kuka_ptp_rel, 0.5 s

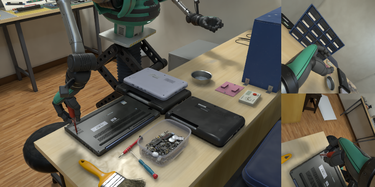R joints 7 119 -52 91 -65 68 -44, 204 -649 90, 13 17 -98, -93 -32 -18, 10, tips 16 32 124, 24 58 125, 6 56 125, -10 43 56, -22 42 51. L joints -66 59 31 137 41 22 95, 363 212 207, 37 -93 -2, -93 -36 -3, 42, tips 15 -18 124, 23 -75 126, 6 -75 125, -10 -40 66, -21 -39 60. Torso joints 228. Base. Camera 765 -1092 584, -47 72 -51, 84 54 -2

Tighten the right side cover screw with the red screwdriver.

R: PTP_REL {A1 -0.19, A2 -0.74, A3 0.22, A4 -1.56, A5 2.44, A6 1.50, A7 3.80}
R: GRIP(0.6)
L: PTP_REL {A1 0.05, A2 -0.01, A3 -0.03, A4 0.03, A5 0.02, A6 -0.06, A7 -0.04}
L: GRIP(42.0)
